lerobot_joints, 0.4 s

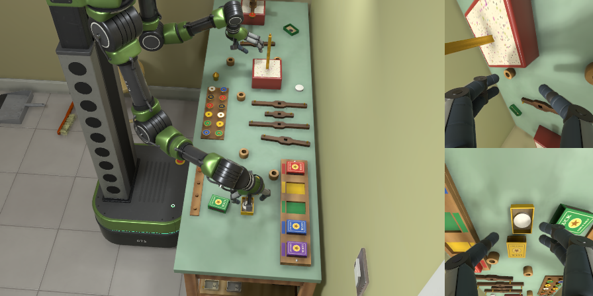R joints 38 10 94 36 -79 144, 503 -439 819, 1 24 -97, -100 -7 -3, 66, tips 0 -42 146, 12 41 146, -12 41 146. L joints 6 -7 120 -19 -111 -25, 486 303 857, 61 11 -78, -76 34 -55, 65, tips 0 42 145, 12 -40 147, -12 -41 147. Torso joints 610. Base. Camera 483 -1400 2259, -5 63 -77, 100 7 0
{"right_j1.pos": 38.4, "right_j2.pos": 10.1, "right_j3.pos": 93.9, "right_j4.pos": 36.5, "right_j5.pos": -79.5, "right_j6.pos": 143.5, "right_grip.pos": 52, "right_thumb_x.pos": 0.0, "right_thumb_y.pos": -42.1, "right_thumb_z.pos": 145.6, "right_index_x.pos": 11.5, "right_index_y.pos": 41.2, "right_index_z.pos": 146.3, "right_middle_x.pos": -11.5, "right_middle_y.pos": 41.0, "right_middle_z.pos": 146.1, "left_j1.pos": 6.2, "left_j2.pos": -7.0, "left_j3.pos": 119.6, "left_j4.pos": -18.7, "left_j5.pos": -110.5, "left_j6.pos": -25.0, "left_grip.pos": 52, "left_thumb_x.pos": 0.0, "left_thumb_y.pos": 42.0, "left_thumb_z.pos": 145.3, "left_index_x.pos": 11.5, "left_index_y.pos": -40.5, "left_index_z.pos": 146.8, "left_middle_x.pos": -11.5, "left_middle_y.pos": -40.6, "left_middle_z.pos": 146.8, "t1.pos": 609.6, "forward.pos": 0.0, "left.pos": 0.0, "turn_left.pos": 0.0}

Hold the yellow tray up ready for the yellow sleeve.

{"right_j1.pos": 40.4, "right_j2.pos": 10.9, "right_j3.pos": 91.6, "right_j4.pos": 34.8, "right_j5.pos": -78.2, "right_j6.pos": 145.0, "right_grip.pos": 53, "right_thumb_x.pos": 0.0, "right_thumb_y.pos": -42.4, "right_thumb_z.pos": 145.6, "right_index_x.pos": 11.5, "right_index_y.pos": 41.5, "right_index_z.pos": 146.3, "right_middle_x.pos": -11.5, "right_middle_y.pos": 41.3, "right_middle_z.pos": 146.1, "left_j1.pos": 8.3, "left_j2.pos": 2.7, "left_j3.pos": 106.9, "left_j4.pos": -40.7, "left_j5.pos": -99.2, "left_j6.pos": -66.0, "left_grip.pos": 52, "left_thumb_x.pos": 0.0, "left_thumb_y.pos": 42.3, "left_thumb_z.pos": 145.3, "left_index_x.pos": 11.5, "left_index_y.pos": -40.8, "left_index_z.pos": 146.9, "left_middle_x.pos": -11.5, "left_middle_y.pos": -40.9, "left_middle_z.pos": 146.9, "t1.pos": 609.6, "forward.pos": 0.0, "left.pos": -0.2, "turn_left.pos": 0.0}
